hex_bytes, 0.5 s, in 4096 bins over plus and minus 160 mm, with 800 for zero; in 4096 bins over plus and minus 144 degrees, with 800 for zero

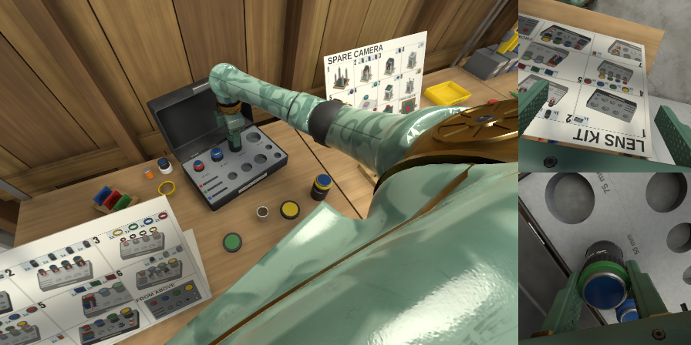R -82 553 524, 0 100 1, 39 0 -92, 43. L -414 318 -12, 0 100 -1, -91 -1 -42, 110. Base. Head -42 55. Camera 1445, 0 82 57, 100 0 0

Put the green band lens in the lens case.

80680489E800800800B24800800800800800800000800800800800800
